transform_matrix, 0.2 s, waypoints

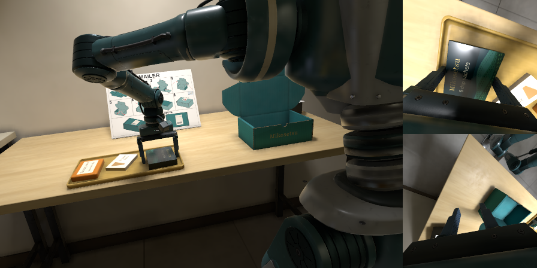R 490 -337 176, 0 27 -96, -71 68 19, 45. L 448 391 18, 0 0 -100, -7 100 0, 104. Base. Camera -395 394 380, 93 -17 -33, -21 -97 -8
right matrix: -0.705 -0.709 0.000 0.490 -0.682 0.678 0.275 -0.337 -0.195 0.194 -0.961 0.176; gripper: 0.045
left matrix: -0.998 -0.070 -0.001 0.448 -0.070 0.998 -0.004 0.391 0.001 -0.004 -1.000 0.018; gripper: 0.104
base: 0.000 0.000 0.000

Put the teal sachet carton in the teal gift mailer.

left matrix: -0.998 -0.070 0.000 0.448 -0.070 0.998 -0.004 0.391 0.001 -0.004 -1.000 0.018; gripper: 0.087
